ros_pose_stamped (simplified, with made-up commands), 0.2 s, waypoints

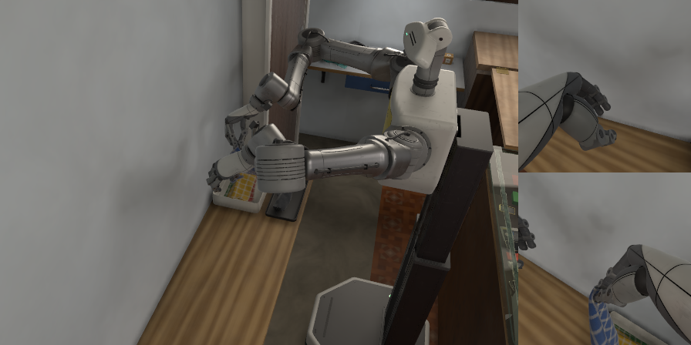R 601 48 402, -5 31 -95, 98 18 0, 0, tips 17 41 136, 25 53 135, 8 53 136, -12 51 131. L 582 223 400, 23 -27 -94, -77 -64 0, 36, tips 14 -24 134, 24 -77 136, 6 -77 135, -12 -77 131. Base. Camera 178 1222 1371, 21 -72 -66, -96 -29 1
right_pose: {position: {x: 0.6005, y: 0.0476, z: 0.4023}, orientation: {x: -0.633, y: -0.757, z: -0.105, w: 0.122}}
right_gripper: {position: 0.0000}
right_thumb: {thumb_x: 0.0168, thumb_y: 0.0414, thumb_z: 0.1362}
right_index: {index_x: 0.0245, index_y: 0.0532, index_z: 0.1353}
right_middle: {middle_x: 0.0079, middle_y: 0.0530, middle_z: 0.1360}
right_ring: {ring_x: -0.0116, ring_y: 0.0510, ring_z: 0.1312}
left_pose: {position: {x: 0.5816, y: 0.2231, z: 0.3998}, orientation: {x: 0.891, y: -0.417, z: 0.162, w: 0.074}}
left_gripper: {position: 0.0363}
left_thumb: {thumb_x: 0.0143, thumb_y: -0.0245, thumb_z: 0.1339}
left_index: {index_x: 0.0245, index_y: -0.0769, index_z: 0.1356}
left_middle: {middle_x: 0.0065, middle_y: -0.0769, middle_z: 0.1354}
left_ring: {ring_x: -0.0115, ring_y: -0.0770, ring_z: 0.1311}
base: {forward: 0.0000, left: 0.0000, turn_left: 0.000}

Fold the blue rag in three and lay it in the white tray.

right_pose: {position: {x: 0.6053, y: 0.0423, z: 0.4148}, orientation: {x: -0.618, y: -0.781, z: -0.061, w: 0.072}}
right_thumb: {thumb_x: 0.0208, thumb_y: 0.0750, thumb_z: 0.1221}
right_index: {index_x: 0.0210, index_y: 0.0384, index_z: 0.1287}
right_middle: {middle_x: 0.0059, middle_y: 0.0434, middle_z: 0.1309}
left_pose: {position: {x: 0.5768, y: 0.2272, z: 0.3875}, orientation: {x: 0.878, y: -0.420, z: 0.207, w: 0.101}}
left_thumb: {thumb_x: 0.0145, thumb_y: -0.0247, thumb_z: 0.1339}
left_index: {index_x: 0.0245, index_y: -0.0770, index_z: 0.1356}
left_middle: {middle_x: 0.0066, middle_y: -0.0772, middle_z: 0.1360}
left_ring: {ring_x: -0.0115, ring_y: -0.0771, ring_z: 0.1311}
